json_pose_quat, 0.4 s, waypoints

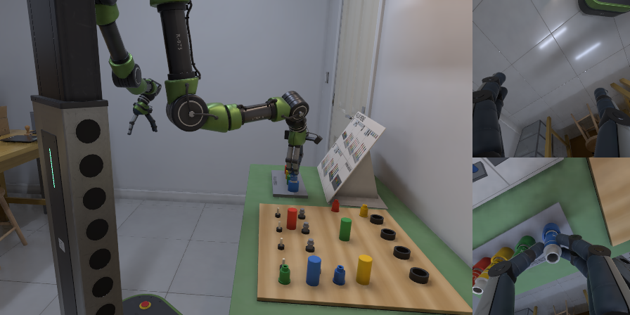R 492 -350 95, -1 0 -100, -95 -30 1, 16, tips 0 -18 145, 12 15 147, -12 17 146. L 442 593 98, 0 0 -100, -100 0 0, 126, tips 0 75 145, 12 -74 147, -12 -74 147. Base. Camera -451 -983 433, 69 68 -26, 70 -71 2
{"right": {"position": [0.492, -0.350, 0.095], "rotation": [0.003, 0.806, -0.592, -0.006], "gripper": 0.016, "thumb": [0.000, -0.018, 0.145], "index": [0.012, 0.015, 0.147], "middle": [-0.012, 0.017, 0.146]}, "left": {"position": [0.442, 0.593, 0.098], "rotation": [0.001, 0.707, -0.707, 0.000], "gripper": 0.126, "thumb": [0.000, 0.075, 0.145], "index": [0.012, -0.074, 0.147], "middle": [-0.012, -0.074, 0.147]}, "base": [0.000, 0.000, 0.000]}

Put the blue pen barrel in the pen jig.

{"right": {"position": [0.492, -0.349, 0.093], "gripper": 0.025, "thumb": [0.000, -0.021, 0.145], "index": [0.012, 0.020, 0.147], "middle": [-0.012, 0.022, 0.146]}}
